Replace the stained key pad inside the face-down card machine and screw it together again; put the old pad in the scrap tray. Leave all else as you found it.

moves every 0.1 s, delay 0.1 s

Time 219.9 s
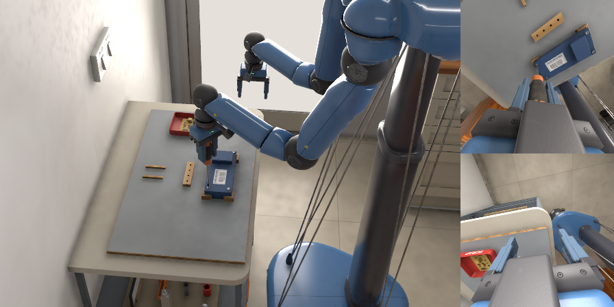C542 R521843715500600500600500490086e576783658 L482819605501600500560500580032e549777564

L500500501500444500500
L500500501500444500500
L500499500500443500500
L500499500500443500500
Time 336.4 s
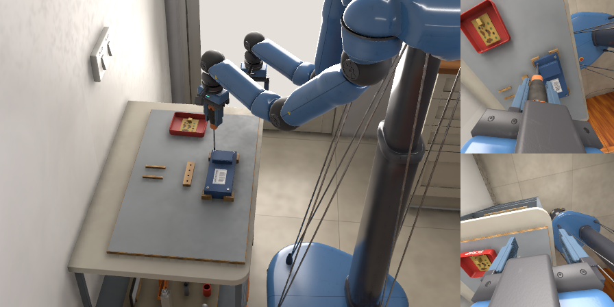C542 R521843715500600500600500490086e576783658 L486820649500600500589500455032e539764589

L501500500500443500500
L501500500500444500500
L501499501501443500500
L501499501501443500500
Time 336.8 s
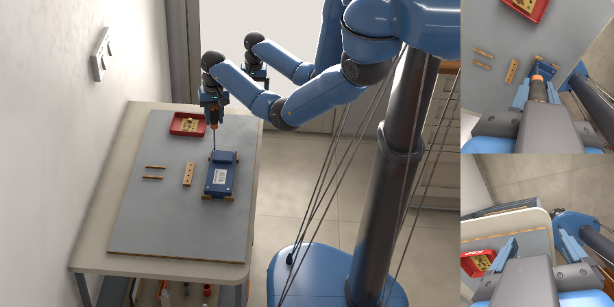C542 R521843715500600500600500490086e576783658 L487820649500600500592500539032e540764589

L501499500500444500500
L501499500500443500500
L501499501500443500500
L500500501500444500500
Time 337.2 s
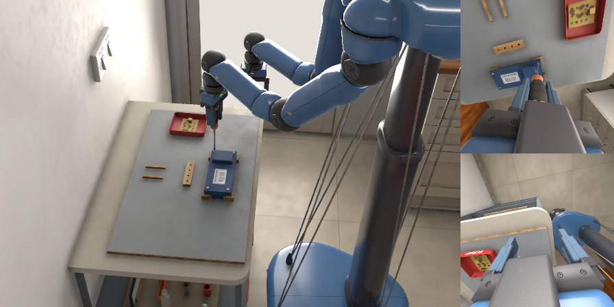C542 R521843715500600500600500490086e576783658 L487819649500600500529500596032e540764589

L500500501500444500500
L500499501500443500500
L500499501500443500500
L500500501500448500500
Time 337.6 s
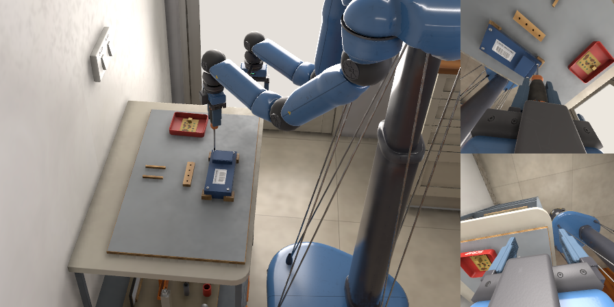C542 R521843715500600500600500490086e576783658 L487819650500600500446500584032e540764590

L500504500500468500500
L500506500500489500500
L500505499
hold
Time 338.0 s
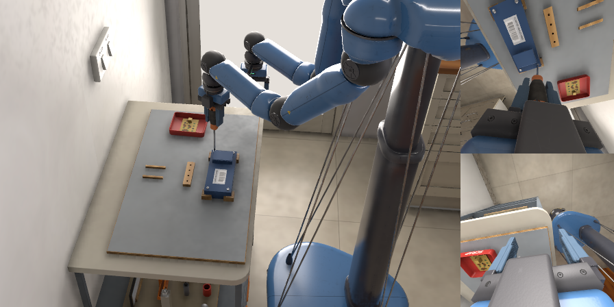C542 R521843715500600500600500490086e576783658 L487821650500600500417500556032e539763590

hold
L501503500500500500500
hold
L500503499500504500500
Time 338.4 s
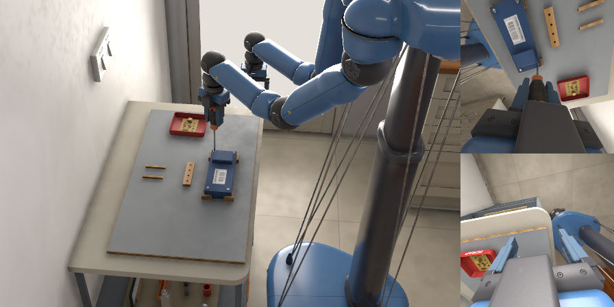C542 R521843715500600500600500490086e576783658 L487821650500600500417500556032e539763590

L500503499500525500500
L501503499500546500500
L501503498500555500500
L501503498500557500500
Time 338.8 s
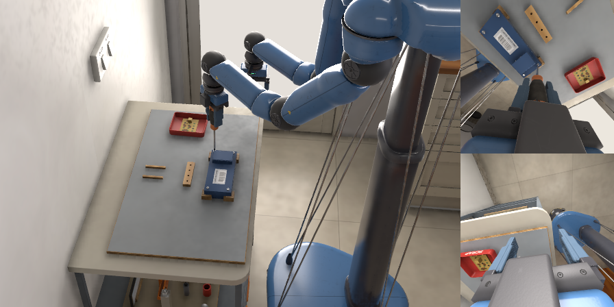C542 R521843715500600500600500490086e576783658 L487821650500600500471500596032e540764590

L500503498500558500500
L500503499500558500500
L500503499500558500500
L499503499500558500500
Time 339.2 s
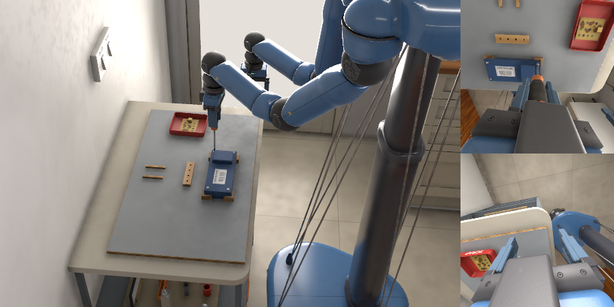C542 R521843715500600500600500490086e576783658 L487821649500600500555500584032e540764589

L499503499500558500500
L499503499500557500500
L499503499500558500500
L499503500500558500500
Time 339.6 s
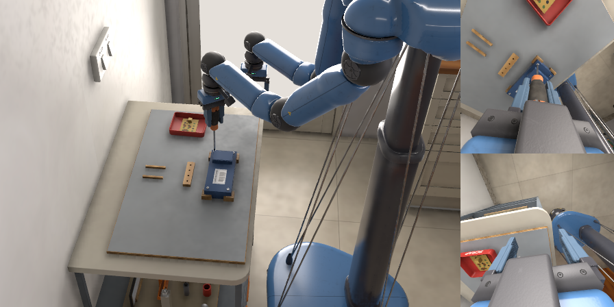C542 R521843715500600500600500490086e576783658 L486821649500600500599500512032e539764589

L499503500500557500500
L500503500500558500500
L500503500500558500500
L500503500500558500500
